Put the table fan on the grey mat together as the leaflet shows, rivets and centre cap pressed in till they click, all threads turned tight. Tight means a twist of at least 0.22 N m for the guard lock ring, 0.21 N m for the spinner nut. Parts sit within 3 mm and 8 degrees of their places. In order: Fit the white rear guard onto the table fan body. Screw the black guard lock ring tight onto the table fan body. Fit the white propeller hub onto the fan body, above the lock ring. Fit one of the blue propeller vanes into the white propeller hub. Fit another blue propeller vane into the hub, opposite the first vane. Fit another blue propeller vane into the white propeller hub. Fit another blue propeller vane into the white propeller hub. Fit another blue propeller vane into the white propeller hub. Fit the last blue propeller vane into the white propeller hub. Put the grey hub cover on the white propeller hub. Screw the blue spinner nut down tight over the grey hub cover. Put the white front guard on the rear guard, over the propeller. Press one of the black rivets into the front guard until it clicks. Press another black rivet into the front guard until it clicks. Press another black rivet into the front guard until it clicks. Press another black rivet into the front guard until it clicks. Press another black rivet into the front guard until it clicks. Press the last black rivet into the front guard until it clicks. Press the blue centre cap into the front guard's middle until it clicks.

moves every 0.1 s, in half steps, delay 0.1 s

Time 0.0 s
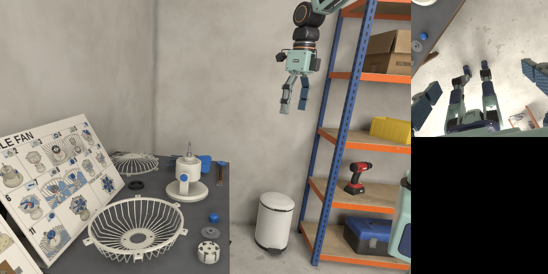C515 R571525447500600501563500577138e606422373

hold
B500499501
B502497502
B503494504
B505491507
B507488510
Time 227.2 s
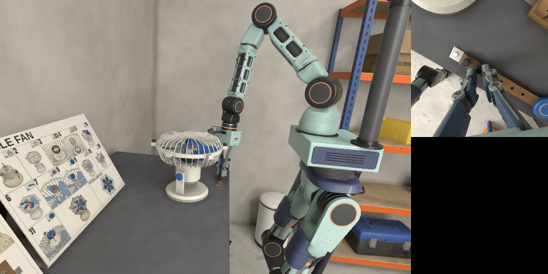C515 R523600498492599493434500575013e554448514

Re525522559
Re530528566
Re534536572
R498500498e539546578
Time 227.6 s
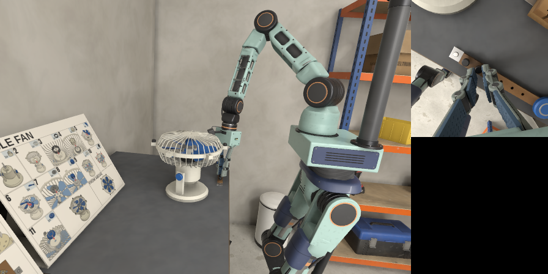C515 R523601498492599494434500575013e559452526

R498498498e540550574
R498488500e535528546
R498476500e527494512
R500456498498502502500e532468492
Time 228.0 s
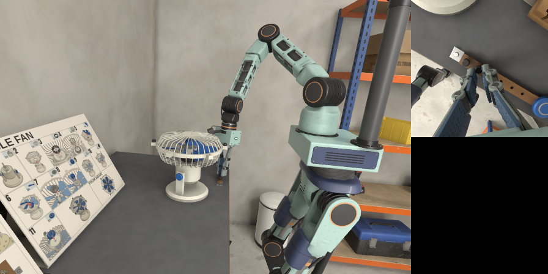C515 R523599498493600494435500576013e567461540

R504436494500508500500e541450482
R509416483500526500500e548434465
R514404471500546498500e555418443
R521402455500562498500e555412421
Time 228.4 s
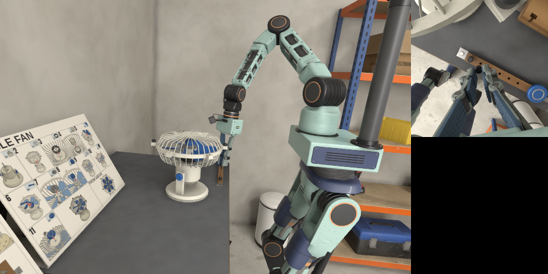C515 R524586496491599494442499581013e576450536

R525404440498570498500
R526414428498572498500
R525422416498574498500
R516432405498574498500e537450388
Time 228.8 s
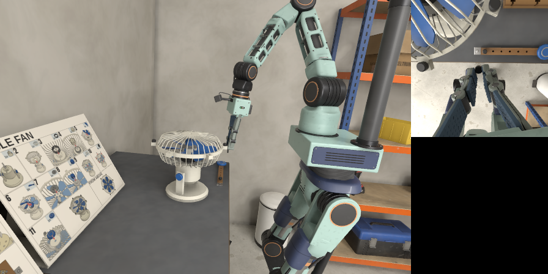C515 R529564484489599500489499599013e588431514

R508444401498572498500e520466399
R493462414498560498500e499482418
R480478431498546500500e481494447
R475486441498540500500e468502472
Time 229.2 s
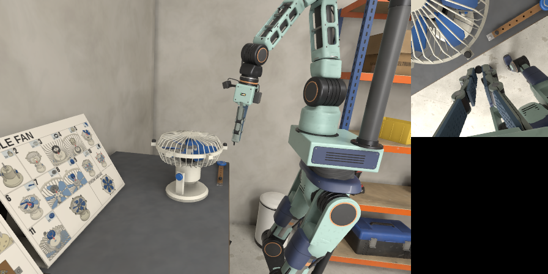C515 R531552464490599506539499592013e593422490

R475488445498538500500e459506488
R465492444498540500500e438514508
R455494443498542500500e417524517
R450498441500542500500e414530507
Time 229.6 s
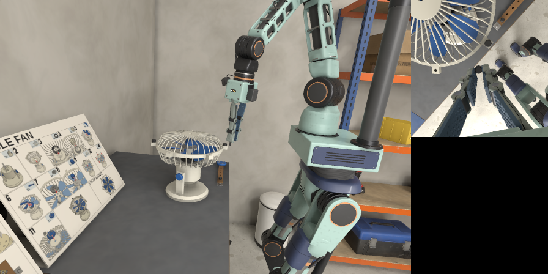C515 R524549451492599507565500576013e583424487

R444500441500534502500e417532493
R441504445500524502500e425534486
R452506463500512502500e445528487
R469506480
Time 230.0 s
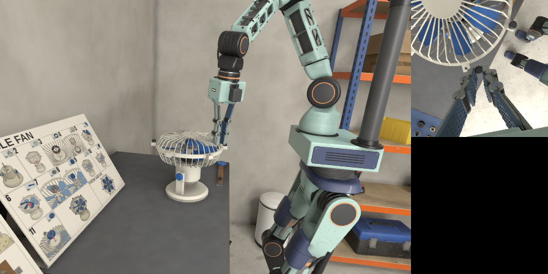C515 R512549439495599509583499556013e564431487

R486502493
hold
R500500500
hold
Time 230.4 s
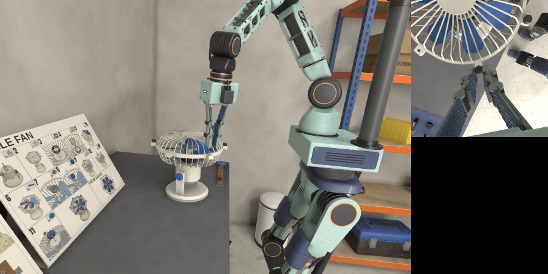C515 R508550436494599509583500555013e560434486

hold
hold
R500504500
R500508500502500500500
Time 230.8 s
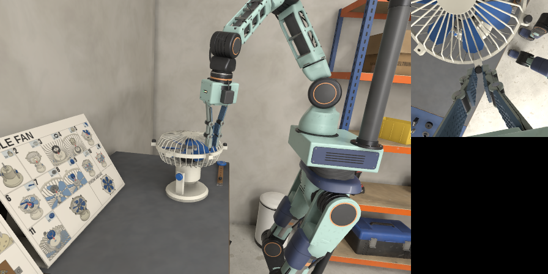C515 R508550436494599509583500555013e560434486

R500514500
R500516498
R500518500
R500516500
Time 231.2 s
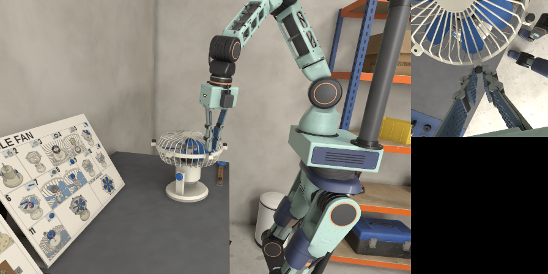C515 R508553436494599510583499555013e558435485

R500514500
R500510500
hold
hold
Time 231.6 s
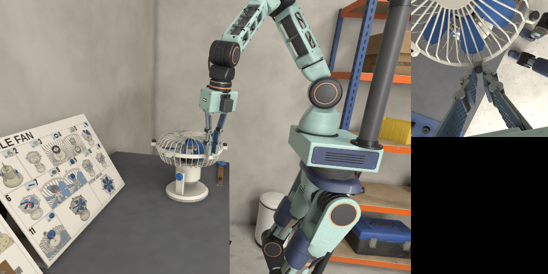C515 R508556436494599510583500555013e556436485

hold
R500502502
R500506502
R500512500
R500516500
R500518500500500498500
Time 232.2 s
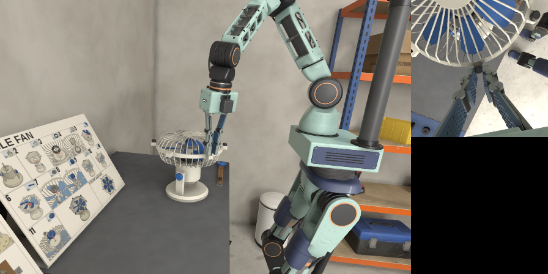C515 R508556436494599510583500555013e556436484

R500518502
R500520502
R500518502
R500512502
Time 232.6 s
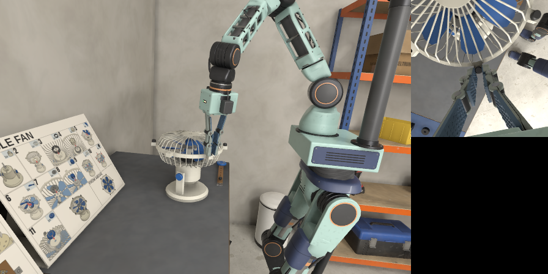C515 R508557436494599510583500555013e555436484

R500506502
R500500502
R500494502
hold
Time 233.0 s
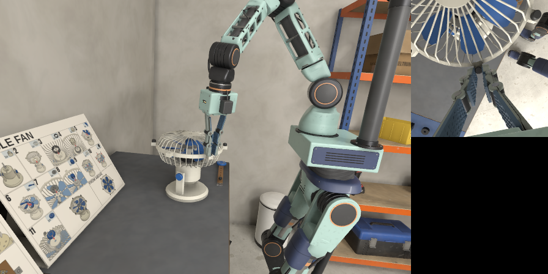C515 R508557436494599510583499555013e556436484

hold
hold
R500494500500500500510
R500494500500500500509
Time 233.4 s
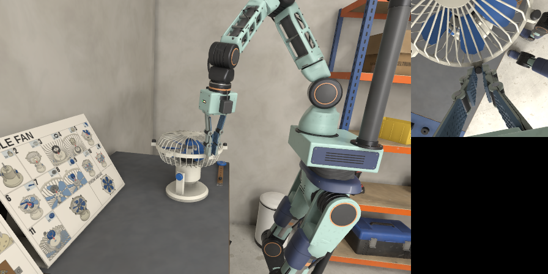C515 R508557436495599509583499555013e556436485

hold
hold
R500494500
R502480502e508494506
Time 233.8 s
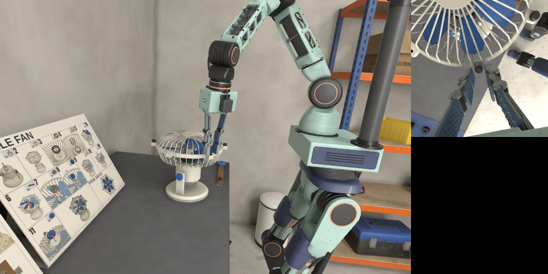C515 R508556436495599510583499555022e556436485

R509466512500498500500e527484512
R520456531500494500500e555470517
R533458550500484500500e577464520
R542468566502474502500e595460510
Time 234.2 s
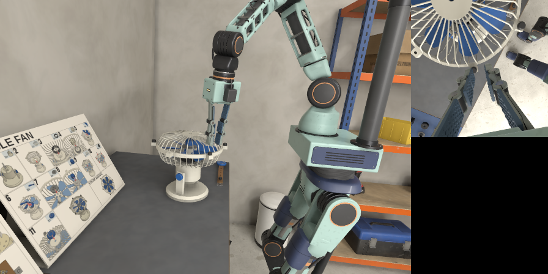C515 R511548440494599509581500559022e563432487

R544478570502468502500e602460496
R535488558502470500500e582472489
R520498541502480498500e548486491
R512504527500486498500e528492492
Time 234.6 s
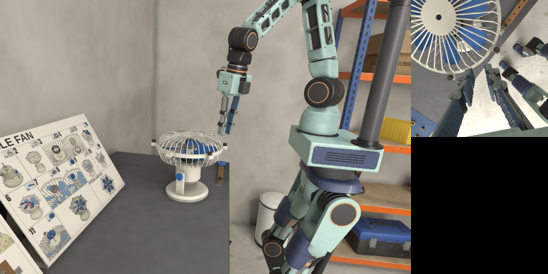C515 R519544454490599509567500575022e584424487

R512504525500486500500e527492490
R514502527502486500500e529494486
R512502525500488500500e529494480
R512504525500488500500e529494478
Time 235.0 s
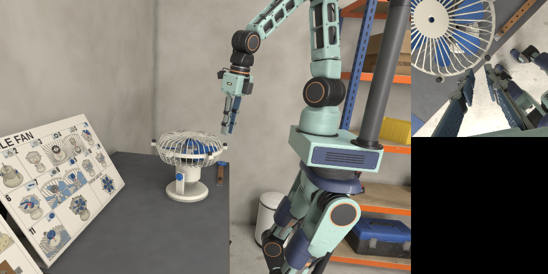C515 R522545460490599508558500581022e591422484

R512502527500488502500e525496488
R516514541500478502500e517500519
R520540573502460502500e506506560
R519560587500452502500e491516587
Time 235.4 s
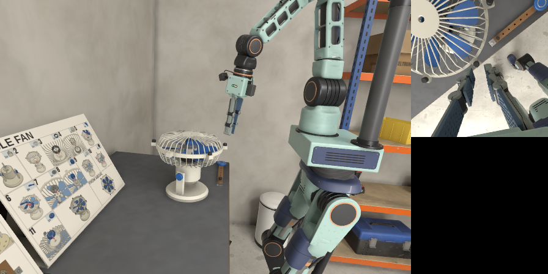C515 R525548468487599507545500589022e596421483

R510572576500452502500e469524594
R501578558500454504500e451530583
R495588546502454504500e432536572
R492600543502452504500
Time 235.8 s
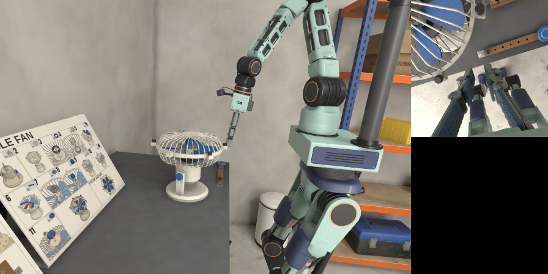C515 R526564484484599501510501599022e590426504

R494606534502458502500
R499598524502474502500e409550523
R501574512502486502500e429542516
R500550504e449536515
